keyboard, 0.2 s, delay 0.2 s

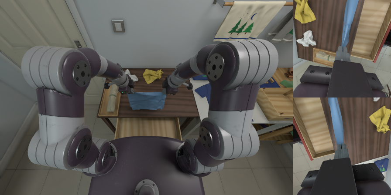R 111 572 405, -21 96 20, 1 -20 98, 2. L -94 572 409, 21 96 21, -1 22 -98, 2. Base. Head 0 57. Camera 1630, 0 84 54, 100 0 0

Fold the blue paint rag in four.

R> f5 s4 k1 x2 L> f5 s4 k1 x2
